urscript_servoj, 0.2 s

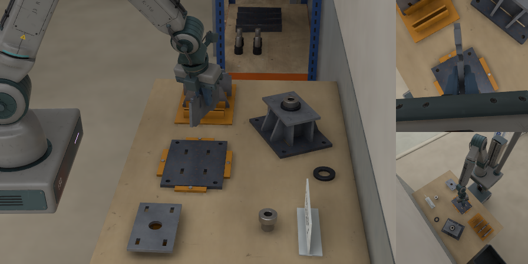R joints -11 23 5 118 29 28 -73, 511 180 162, 15 31 -94, 89 -45 0, 8. Torso joints 584. Base. Camera 564 -1231 935, -5 85 -53, 100 3 -4
servoj([-0.1846, 0.3983, 0.0863, 2.0655, 0.5069, 0.4941, -1.2667])
rq_move(237)
set_torso([0.584])
set_base([0.000, 0.000, 0.0000])

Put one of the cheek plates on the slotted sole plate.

servoj([-0.0629, 0.4106, 0.1379, 2.0447, 0.4906, 0.5793, -1.4872])
rq_move(255)
set_base([0.000, 0.000, 0.0002])
